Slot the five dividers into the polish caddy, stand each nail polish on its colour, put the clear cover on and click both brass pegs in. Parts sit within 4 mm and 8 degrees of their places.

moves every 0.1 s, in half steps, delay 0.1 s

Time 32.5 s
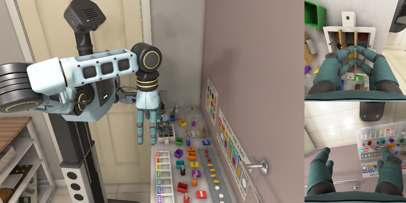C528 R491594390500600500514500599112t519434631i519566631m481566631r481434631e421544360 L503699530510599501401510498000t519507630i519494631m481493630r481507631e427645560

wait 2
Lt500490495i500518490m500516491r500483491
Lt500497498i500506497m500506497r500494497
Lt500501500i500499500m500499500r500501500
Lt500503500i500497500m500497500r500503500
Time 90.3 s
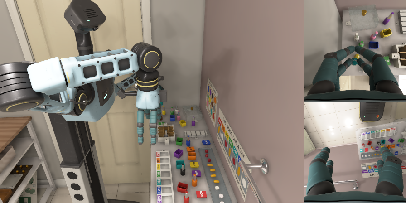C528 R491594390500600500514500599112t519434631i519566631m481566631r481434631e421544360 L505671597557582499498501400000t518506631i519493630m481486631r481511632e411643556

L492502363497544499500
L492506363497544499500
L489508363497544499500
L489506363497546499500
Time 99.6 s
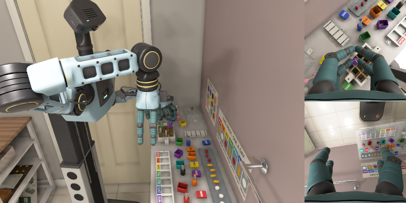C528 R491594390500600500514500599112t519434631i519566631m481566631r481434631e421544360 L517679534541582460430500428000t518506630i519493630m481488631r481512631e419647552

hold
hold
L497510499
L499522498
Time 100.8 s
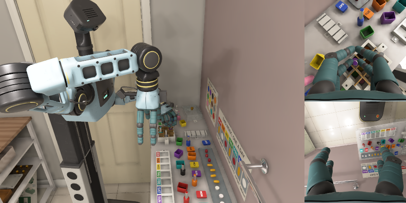C528 R491594390500600500514500599112t519434631i519566631m481566631r481434631e421544360 L517690534541582460430500428000t518506630i519493630m481488631r481512631e418647550

hold
Lt500502500i500499500m500501499r500499499
Lt500510501i500491501m500495500r500505500
Lt500515501i500485501m500490500r500510500
Lt500514501m500490501r500510501
Lt500508500m500493500
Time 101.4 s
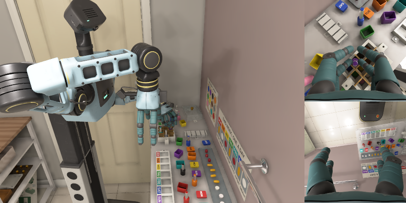C528 R491594390500600500514500599112t519434631i519566631m481566631r481434631e421544360 L517690534541582460430500428012t518515631i519486631m481484631r481516631e418647550

Lm500497500r500503500
hold
L498496501
L498482501
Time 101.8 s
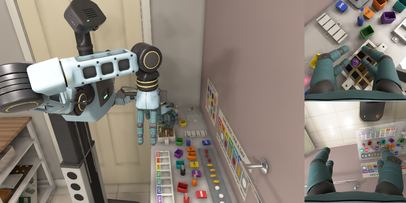C528 R491594390500600500514500599112t519434631i519566631m481566631r481434631e421544360 L517690534541582460430500428028t518522631i519478631m481477631r481523631e418647550

L499464506
L509450530
L522450557
L537464588
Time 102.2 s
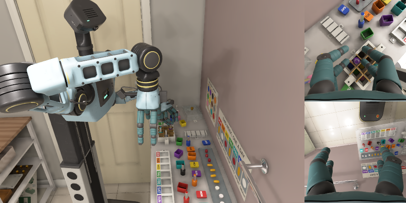C528 R491594390500600500514500599112t519434631i519566631m481566631r481434631e421544360 L519683538541582460430500428028t518523631i519478631m481477631r481523631e420647553

L545482606
L548494618
L550500620
L550502620
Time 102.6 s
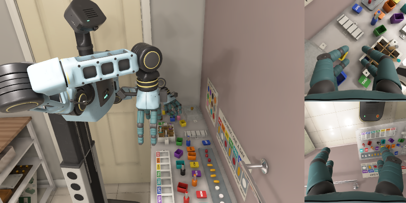C528 R491594390500600500514500599112t519434631i519566631m481566631r481434631e421544360 L527681556541582459430499428028t518523631i519478631m481477631r481523631e430645561

L546506615502500499500
L535516589
L521524560
L509522530
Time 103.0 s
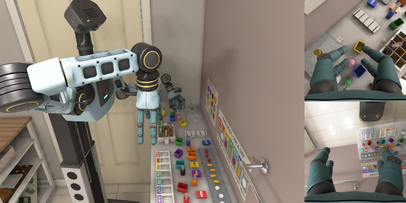C528 R491594390500600500514500599112t519434631i519566631m481566631r481434631e421544360 L533683571541582459430499429028t518522631i519478631m481477631r481523631e438643567

L503512512
hold
hold
hold
hold
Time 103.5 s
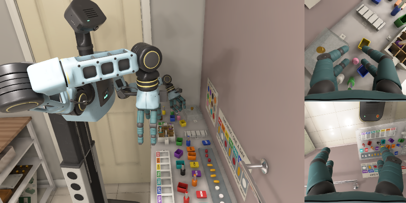C528 R491594390500600500514500599112t519434631i519566631m481566631r481434631e421544360 L534685573541582460430500429028t518522631i519478631m481477631r481523631e440642568

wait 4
L497510499t500495500i500506500m500505500r500495500
L497520499
L497528499t500495500m500505500
L497528499t500495500i500506500m500505500r500495500
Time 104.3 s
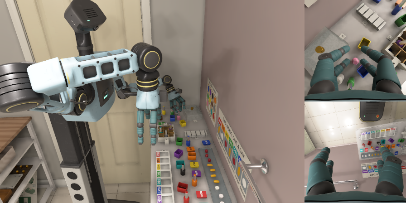C528 R491594390500600500514500599112t519434631i519566631m481566631r481434631e421544360 L534687573541582460430500429021t518519631i519481631m481480631r481520631e440642568

L498520501t500495500i500506500m500505500r500496500
Lt500495500i500506500m500505500r500496500
Lt500495500i500506500m500505500r500495500
Lt500495500i500506500m500505500
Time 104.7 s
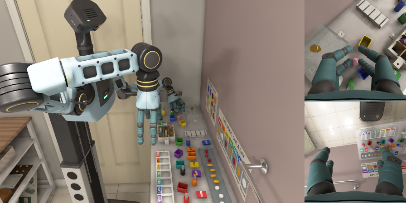C528 R491594390500600500514500599112t519434631i519566631m481566631r481434631e421544360 L534691573541582460430500429009t518513631i519488631m481486631r481515631e440643567

Lt500495500i500506500m500501500r500498500
Lt500495500i500505500r500501500
L497500499t500499499i500502499m500504499r500497499
Lt500496497i500507496m500510496r500491496
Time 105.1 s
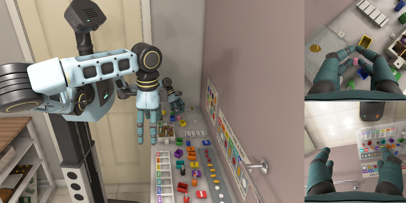C528 R491594390500600500514500599112t519434631i519566631m481566631r481434631e421544360 L534691573541582460430500429000t518508631i519493632m481487632r481514631e440643567

hold
Lt500497498i500505497m500508497r500493497
Lt500498500i500503499m500506498r500495499
hold
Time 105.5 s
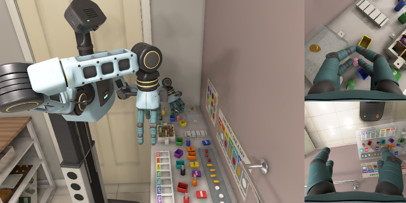C528 R491594390500600500514500599112t519434631i519566631m481566631r481434631e421544360 L534691573541582460430500429000t518507630i519495630m481489631r481513631e440643567

Lr500494498
Lt500498499i500504498r500494498
L498490501
L498472501
L497444499
L495414496
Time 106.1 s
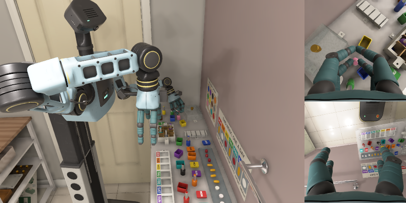C528 R491594390500600500514500599112t519434631i519566631m481566631r481434631e421544360 L534690573541582460430500428000t518507630i519494631m481488631r481513631e440642567

L478410481
L452432454
L428464430t500499499i500503498
L412486416
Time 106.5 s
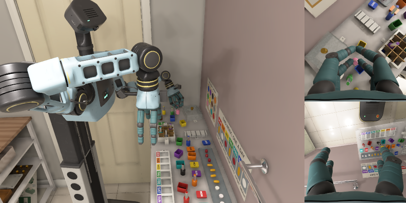C528 R491594390500600500514500599112t519434631i519566631m481566631r481434631e421544360 L531677571541582460430501428000t518507630i519494630m481488631r481513631e436642569

L406498410
L404502407i500503499e403506440
L405504409t500498500
L406506410
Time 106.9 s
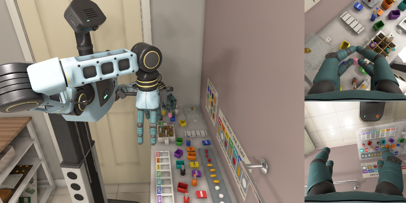C528 R491594390500600500514500599112t519434631i519566631m481566631r481434631e421544360 L516675557542582461430501428000t518508630i519494630m481488631r481513631e421644561

L419514423
L442524445
L465526467t500498499
hold
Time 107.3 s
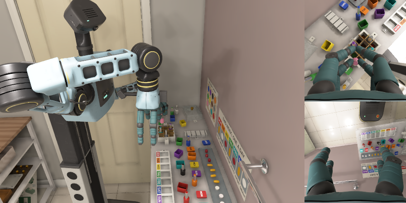C528 R491594390500600500514500599112t519434631i519566631m481566631r481434631e421544360 L503677544542582461430501428000t518507631i519494630m481488631r481513631e406642551

L492508495
hold
hold
hold
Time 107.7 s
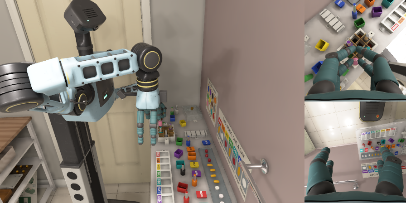C528 R491594390500600500514500599112t519434631i519566631m481566631r481434631e421544360 L501679542541582460430500428000t518507630i519494630m481488631r481513631e404641550

L500510500
L500522500
L500540500
L498552501
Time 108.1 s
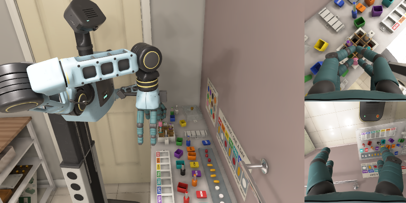C528 R491594390500600500514500599112t519434631i519566631m481566631r481434631e421544360 L501682541541582460430500428000t518507630i519494630m481488631r481513631e404641549

L498550501
L498540501
L498522501
L498510501
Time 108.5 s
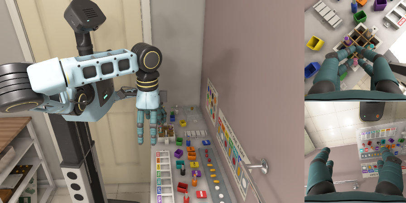C528 R491594390500600500514500599112t519434631i519566631m481566631r481434631e421544360 L501690541541582460430500429000t518507630i519494630m481488631r481513631e404642548

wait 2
Lt500500499i500502499m500504498r500496498
Lt500506500i500495500m500498499r500501499
Lt500513501i500486501m500491500r500507500
Lt500514501i500484501m500490500r500509500
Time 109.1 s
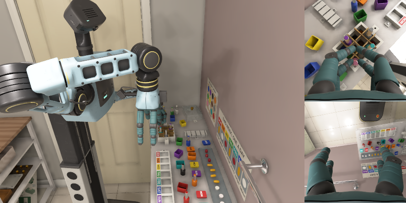C528 R491594390500600500514500599112t519434631i519566631m481566631r481434631e421544360 L501690541541582460430501428002t518511630i519492630m481487631r481514631e404642548

Lm500491501r500508501
Lm500495500
Lr500502500
hold
L498490501
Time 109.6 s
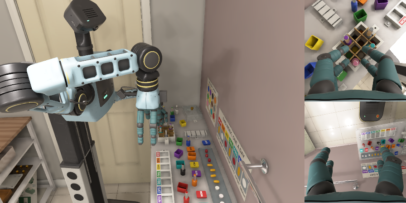C528 R491594390500600500514500599112t519434631i519566631m481566631r481434631e421544360 L501690541541582460430500428029t518523631i519478631m481477631r481522631e404642548

L498474501
L513462487
L539460461
L565468438
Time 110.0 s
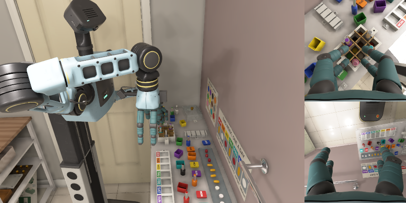C528 R491594390500600500514500599112t519434631i519566631m481566631r481434631e421544360 L502686540541582460430500428029t518523631i519478631m481477631r481522631e404642548

L581480423
L589490416
L591492412
L591494412
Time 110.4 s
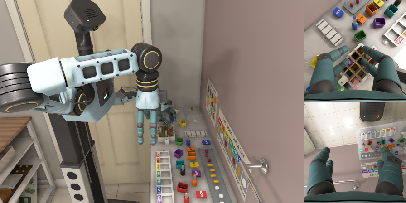C528 R491594390500600500514500599112t519434631i519566631m481566631r481434631e421544360 L516683527541582460430500429029t518523631i519478631m481477631r481522631e416647547

L589494413
L589496413
L589498413
L577506423
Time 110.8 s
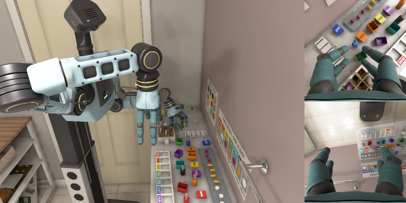C528 R491594390500600500514500599112t519434631i519566631m481566631r481434631e421544360 L531683512541582460430500429029t518523631i519478631m481477631r481522631e432651541

L558516445
L532520468
L513514487
L502506496
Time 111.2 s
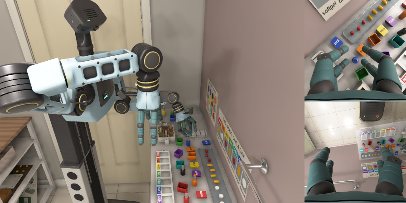C528 R491594390500600500514500599112t519434631i519566631m481566631r481434631e420545360 L541685503541582460430500429029t518523631i519478631m481477631r481522631e444651535

hold
hold
hold
hold
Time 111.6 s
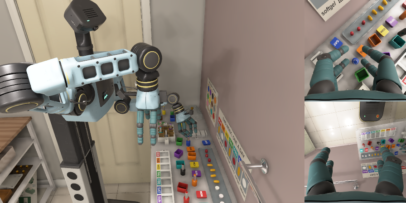C528 R491594390500600500514500599112t519434631i519566631m481566631r481434631e420544360 L541685503541582460430500429029t518523631i519478631m481477631r481522631e444651535

hold
hold
L498498504
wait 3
L498510504t500495500i500506500m500505500r500495500
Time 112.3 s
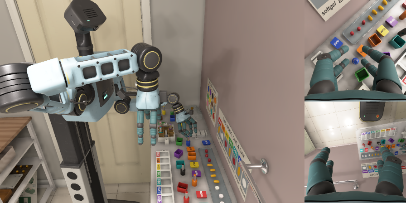C528 R491594390500600500514500599112t519434631i519566631m481566631r481434631e421544360 L541685503541582460430500429029t518523631i519478631m481477631r481522631e444651535

L498520504
L497530502t500495500i500506500m500505500
L497530502t500495500i500506500m500505500r500495500
Lt500495500i500506500m500505500r500495500
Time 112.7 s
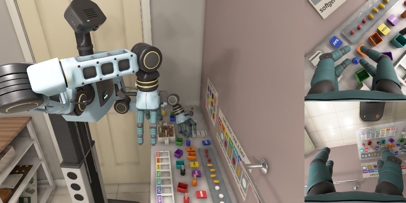C528 R491594390500600500514500599112t519434631i519566631m481566631r481434631e421544360 L541689503541582460430500429018t518518631i519483631m481482631r481518631e443651535

L498510501t500495500i500506500m500505500r500495500
Lt500495500i500506500m500505500r500495500
Lt500495500i500506500m500505500r500495500
Lt500495500i500506500m500499500r500501500
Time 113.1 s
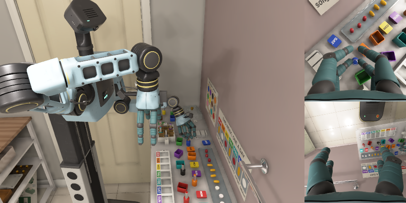C528 R491594390500600500514500599112t519434631i519566631m481566631r481434631e421544360 L541691503541582460430500429005t518511631i519490631m481487631r481513631e443651535

Lt500495500i500505500m500499500r500501500
Lt500495500
Lt500497498i500505497m500508497r500492497
Lt500498498m500508498r500492498
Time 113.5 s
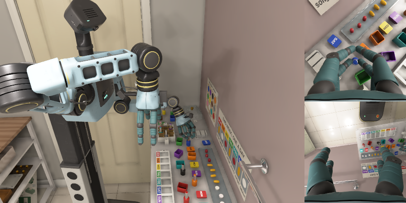C528 R491594390500600500514500599112t519434631i519566631m481566631r481434631e421544360 L541691503541582460430500429000t518507632i519493632m481486632r481514631e443651535

Lm500507498r500493498
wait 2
L497478502t500498499
L498452504
L493416511
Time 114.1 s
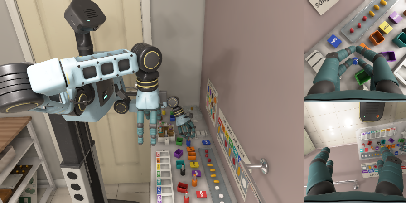C528 R491594390500600500514500599112t519434631i519566631m481566631r481434631e421544360 L541689503541582460430500429000t518507630i519495631m481487631r481513631e443651535

L484394524
L464404556
L446428586e468500532
L431452607
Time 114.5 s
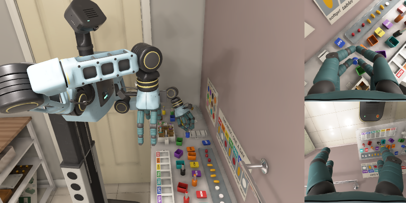C528 R491594390500600500514500599112t519434631i519566631m481566631r481434631e420544360 L538674508541582460430500429000t518508630i519495631m481487631r481513631e441651539

L424464619t500499499
L421472623
L425482621
L433512608
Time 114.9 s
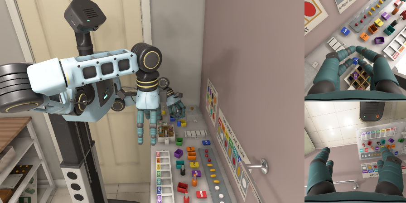C528 R491594390500600500514500599112t519434631i519566631m481566631r481434631e421544360 L527668525542582460430500428000t518508630i519495630m481487631r481513631e433650544

L443546590
L462568559
L480568532
L491548513
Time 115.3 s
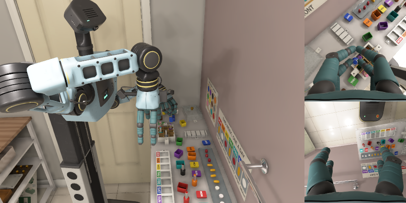C528 R491594390500600500514500599112t519434631i519566631m481566631r481434631e421544360 L517675541541582460430500429000t518508630i519495630m481487631r481513631e422648548

Lt500497500
hold
hold
Lt500498499
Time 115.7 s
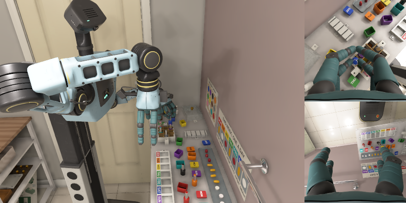C528 R491594390500600500514500599112t519434631i519566631m481566631r481434631e421544360 L517679542541582460430500429000t518508631i519495630m481487631r481513631e421648548

hold
L498504501
L497514499
L497530499
L497546499
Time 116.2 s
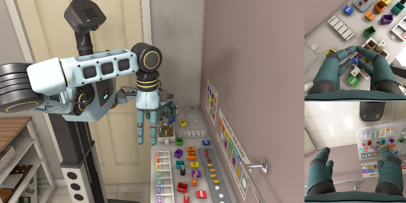C528 R491594390500600500514500599112t519434631i519566631m481566631r481434631e421544360 L517680542541582460430500429000t518508631i519495630m481487631r481513631e421648548

L498552501t500499499
L498546501i500503499
L498530501
L498516501
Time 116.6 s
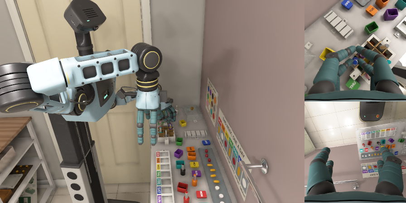C528 R491594390500600500514500599112t519434631i519566631m481566631r481434631e421544360 L517688542541582460430500429000t518508630i519495630m481487631r481513631e420648547

hold
hold
hold
Lt500498500
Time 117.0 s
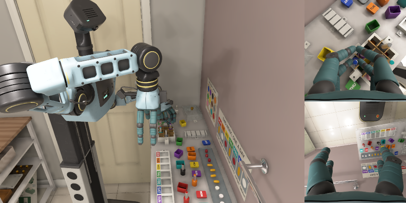C528 R491594390500600500514500599112t519434631i519566631m481566631r481434631e421544360 L517690542541582460430500429000t518508630i519495631m481487631r481512631e420648546

Lt500497500i500504499
Le494492532
Li500504498e488480567
L496502500498500501500t500498499e485466597
Le490456608
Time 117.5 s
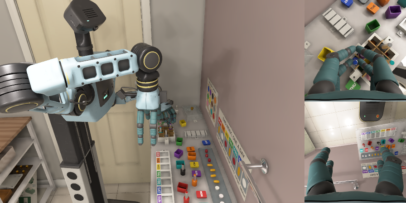C528 R491594390500600500514500599112t519434631i519566631m481566631r481434631e421544360 L517690542541582461430501428000t518508631i519495631m481487631r481512631e419646555

Le497448611
L494504499e504444604
Lt500502499i500499499m500503498r500497498e508452580
Lt500509500i500490500m500496499r500504499e508464554
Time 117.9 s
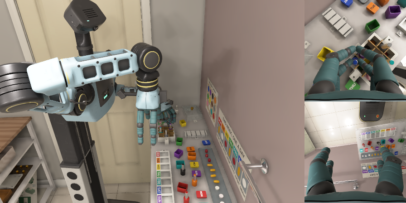C528 R491594390500600500514500599112t519434631i519566631m481566631r481434631e421544360 L517690542541582460430500428000t518508631i519494630m481487631r481512631e419637572

Lt500514501i500484501m500491500r500509500
Lt500512501i500485501m500490500r500510500
hold
L497498499m500497500r500504500
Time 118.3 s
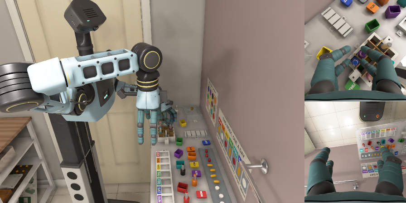C528 R491594390500600500514500599112t519434631i519566631m481566631r481434631e421544360 L517690542541582460430500428026t518522631i519480631m481478631r481521631e419635575

hold
L497496499
L498482501
L498464497
L503454467
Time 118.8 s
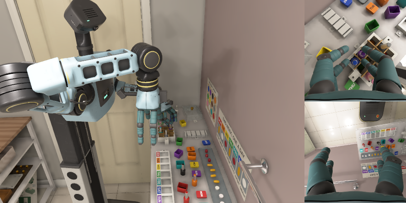C528 R491594390500600500514500599112t519434631i519566631m481566631r481434631e421544360 L517689542541582460430500428028t518522631i519478631m481478631r481523631e419635575

L511454431
L519466398
L521480380
L523492372
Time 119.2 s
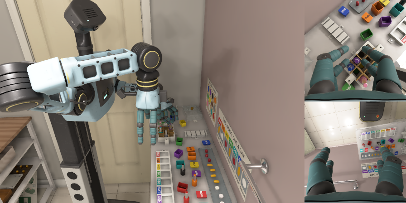C528 R491594390500600500514500599112t519434631i519566631m481566631r481434631e421544360 L519682530541582460430500428028t518522631i519478631m481478631r481523631e424638572

L522496370
L521498368
L521498368
L522498370500500500500
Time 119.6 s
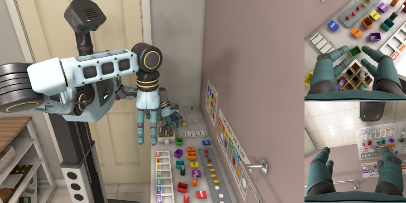C528 R491594390500600500514500599112t519434631i519566631m481566631r481434631e421544360 L523682511541582460430500428028t518522631i519478631m481478631r481523631e431644564

L524496369
L524498369
L524498369
L522498370
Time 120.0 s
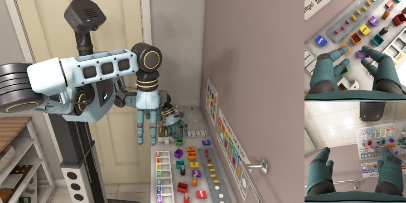C528 R491594390500600500514500599112t519434631i519566631m481566631r481434631e421544360 L527682489541582460430500428028t518522631i519478631m481478631r481523631e440649550

L522498370
L522498370
L522498370
L522498370
